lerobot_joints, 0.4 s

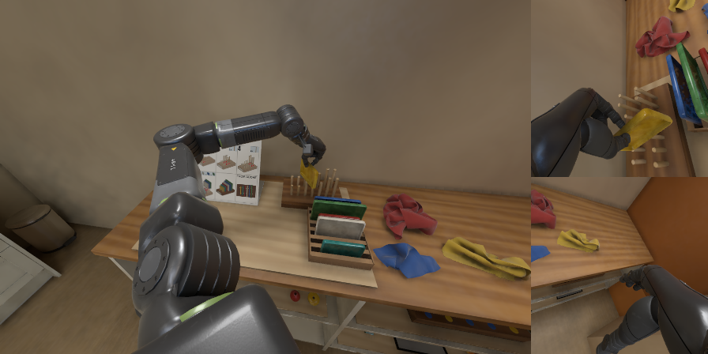R joints 111 49 -92 108 -106 79 -119, 503 -189 313, 0 0 -100, 100 0 0, 96, tips 15 -12 123, 21 106 124, 4 106 125, -13 107 122, -28 104 102. L joints 127 84 -119 102 78 -57 2, 474 487 251, 11 24 -96, -97 25 -5, 2, tips 15 -35 124, 16 -58 125, 7 -45 63, -10 -42 56, -22 -42 51. Torso joints 326. Base. Head 60 36. Camera 45 77 612, 40 70 -59, 86 -51 -2
{"right_j1.pos": 110.5, "right_j2.pos": 48.8, "right_j3.pos": -92.2, "right_j4.pos": 108.4, "right_j5.pos": -106.0, "right_j6.pos": 79.2, "right_j7.pos": -118.6, "right_grip.pos": 100, "right_thumb_x.pos": 14.9, "right_thumb_y.pos": -12.0, "right_thumb_z.pos": 123.1, "right_index_x.pos": 21.1, "right_index_y.pos": 105.6, "right_index_z.pos": 124.2, "right_middle_x.pos": 3.9, "right_middle_y.pos": 106.3, "right_middle_z.pos": 125.3, "right_ring_x.pos": -12.5, "right_ring_y.pos": 106.7, "right_ring_z.pos": 121.6, "right_little_x.pos": -28.1, "right_little_y.pos": 104.4, "right_little_z.pos": 102.2, "left_j1.pos": 127.0, "left_j2.pos": 84.4, "left_j3.pos": -119.0, "left_j4.pos": 102.1, "left_j5.pos": 78.1, "left_j6.pos": -56.8, "left_j7.pos": 2.2, "left_grip.pos": 2, "left_thumb_x.pos": 15.5, "left_thumb_y.pos": -34.6, "left_thumb_z.pos": 124.1, "left_index_x.pos": 15.8, "left_index_y.pos": -58.3, "left_index_z.pos": 125.2, "left_middle_x.pos": 6.8, "left_middle_y.pos": -44.9, "left_middle_z.pos": 62.6, "left_ring_x.pos": -10.4, "left_ring_y.pos": -42.3, "left_ring_z.pos": 56.1, "left_little_x.pos": -21.9, "left_little_y.pos": -42.0, "left_little_z.pos": 51.0, "t1.pos": 325.6, "forward.pos": 0.0, "left.pos": 0.0, "turn_left.pos": 0.0, "pan.pos": 59.6, "tilt.pos": 35.8}

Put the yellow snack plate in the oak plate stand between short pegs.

{"right_j1.pos": 110.5, "right_j2.pos": 48.8, "right_j3.pos": -92.2, "right_j4.pos": 108.4, "right_j5.pos": -106.0, "right_j6.pos": 79.2, "right_j7.pos": -118.6, "right_grip.pos": 100, "right_thumb_x.pos": 14.9, "right_thumb_y.pos": -12.0, "right_thumb_z.pos": 123.1, "right_index_x.pos": 21.1, "right_index_y.pos": 105.6, "right_index_z.pos": 124.2, "right_middle_x.pos": 3.9, "right_middle_y.pos": 106.3, "right_middle_z.pos": 125.3, "right_ring_x.pos": -12.6, "right_ring_y.pos": 106.7, "right_ring_z.pos": 121.6, "right_little_x.pos": -28.2, "right_little_y.pos": 104.3, "right_little_z.pos": 102.2, "left_j1.pos": 123.4, "left_j2.pos": 83.6, "left_j3.pos": -116.6, "left_j4.pos": 83.9, "left_j5.pos": 105.0, "left_j6.pos": -55.7, "left_j7.pos": -41.8, "left_grip.pos": 0, "left_thumb_x.pos": 16.9, "left_thumb_y.pos": -47.9, "left_thumb_z.pos": 120.0, "left_index_x.pos": 18.5, "left_index_y.pos": -45.3, "left_index_z.pos": 120.3, "left_middle_x.pos": 6.8, "left_middle_y.pos": -45.0, "left_middle_z.pos": 62.7, "left_ring_x.pos": -10.6, "left_ring_y.pos": -42.5, "left_ring_z.pos": 55.9, "left_little_x.pos": -21.1, "left_little_y.pos": -41.2, "left_little_z.pos": 51.3, "t1.pos": 325.6, "forward.pos": 0.0, "left.pos": 0.0, "turn_left.pos": 0.0, "pan.pos": 59.6, "tilt.pos": 35.8}
